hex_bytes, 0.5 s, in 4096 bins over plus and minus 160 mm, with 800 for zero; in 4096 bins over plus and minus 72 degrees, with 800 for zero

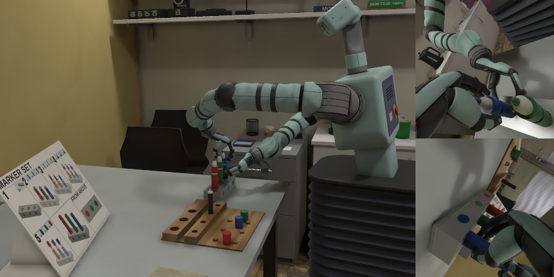R 54 544 1673, -91 34 25, -26 0 -96, 20, tips 12 22 104, 20 54 105, 6 56 105. L 45 494 1678, -1 100 -1, -89 -2 -46, 36, tips 13 -15 104, 20 -65 105, 5 -64 105. Base. Camera 610, -1 24 97, 100 3 0

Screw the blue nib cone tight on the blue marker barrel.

7FF8077FF800800800EF28008008008008008008008008008077E280C7FD80819086C8008008007FF80D7FE800800800800800800
